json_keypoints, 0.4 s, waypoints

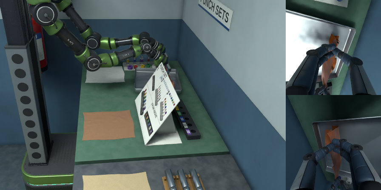R 761 -43 925, 33 -3 -94, -94 8 -33, 0, tips 0 -4 142, 12 5 145, -12 5 145. L 777 140 925, 33 2 -94, 94 4 33, 0, tips 0 6 145, 12 -3 146, -12 -4 147. Base. Camera 408 -1689 1798, 11 85 -52, 99 -10 4
{"right": {"points": [721.4, -40.1, 1038.8, 770.0, -44.1, 928.7, 751.2, -42.4, 922.2], "thumb": [0.0, -4.3, 142.4], "index": [11.5, 4.9, 145.0], "middle": [-11.5, 5.0, 144.6]}, "left": {"points": [737.1, 138.2, 1037.9, 786.2, 140.5, 928.0, 767.3, 139.8, 921.4], "thumb": [0.0, 6.0, 145.2], "index": [11.5, -2.7, 146.5], "middle": [-11.5, -3.6, 146.9]}, "base": [0.0, 0.0, 0.000]}

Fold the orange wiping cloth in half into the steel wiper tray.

{"right": {"points": [691.8, -37.3, 1012.4, 744.3, -41.6, 904.2, 725.7, -40.0, 896.9], "thumb": [0.0, 11.6, 133.5], "index": [11.5, -9.8, 137.5], "middle": [-11.5, -7.9, 138.3]}, "left": {"points": [711.3, 140.7, 1012.6, 761.4, 142.9, 903.1, 742.6, 142.2, 896.3], "thumb": [0.0, -17.3, 131.3], "index": [11.5, 15.5, 137.0], "middle": [-11.5, 15.2, 136.5]}, "base": [0.3, 0.7, 0.000]}
